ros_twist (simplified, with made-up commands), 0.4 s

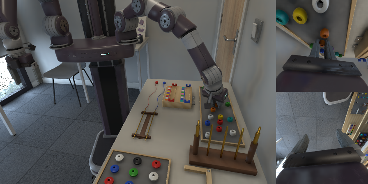R 317 -265 203, 0 0 -100, 0 100 0, 94. L 324 610 29, -37 35 -86, -69 -72 1, 21. Base. Camera 1039 290 519, -87 -6 -49, -3 100 -8

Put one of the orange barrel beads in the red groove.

right_twist: {linear: {x: 0.000, y: 0.000, z: 0.000}, angular: {x: 0.00, y: 0.00, z: 0.00}}
right_gripper: {position: 0.094}
left_twist: {linear: {x: -0.061, y: -0.061, z: 0.086}, angular: {x: -0.47, y: -0.56, z: 0.29}}
left_gripper: {position: 0.018}
cmd_vel: {linear: {x: 0.000, y: 0.000}, angular: {z: 0.000}}
